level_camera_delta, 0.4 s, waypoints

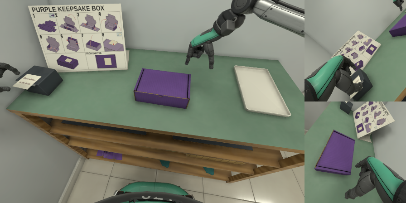R 183 328 444, 14 99 -9, -84 17 52, 59, tips 15 -5 124, 15 94 127, 6 43 74, -10 40 66, -21 39 59. L -491 311 333, 13 89 45, -40 46 -79, 30, tips 15 -16 124, 15 -78 126, 6 -43 74, -10 -40 66, -21 -39 60. Base. Head 3 47. Camera 470, 0 79 61, 100 0 0

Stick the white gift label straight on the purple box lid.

R500500500500500500501t500500500i500504498m500500499r500500499l500500499 L418511477510473488500t500500500i500501500m500499501r500500501l500501499 E501500
